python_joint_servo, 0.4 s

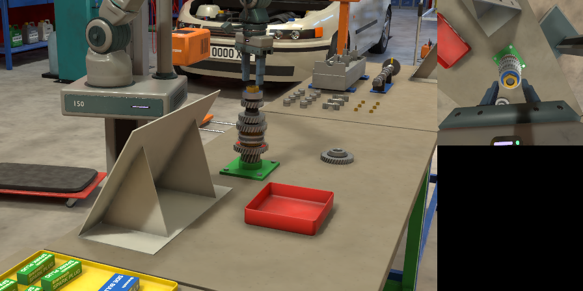R joints -72 32 -12 91 8 59 103, 299 490 1068, -1 -1 -100, -71 -70 1, 50. Torso joints 592. Base. Camera 2010 658 1420, -94 -14 -30, -15 99 1
arm.servo_j([-1.256, 0.557, -0.202, 1.584, 0.134, 1.025, 1.803])
arm.gripper.move(0.050)
torso.move(0.592)
base.move(0.000, 0.000, 0.000)

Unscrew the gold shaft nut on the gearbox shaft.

arm.servo_j([-1.252, 0.587, -0.196, 1.604, 0.140, 0.973, 1.796])
